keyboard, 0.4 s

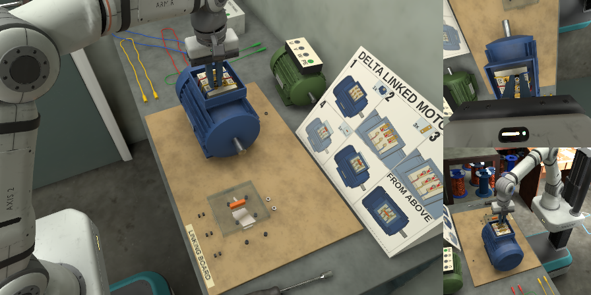R -41 513 614, 1 100 1, -96 1 -29, 9. Base. Camera 754, -4 78 62, 100 5 0

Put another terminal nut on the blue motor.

> e38 j1 x9
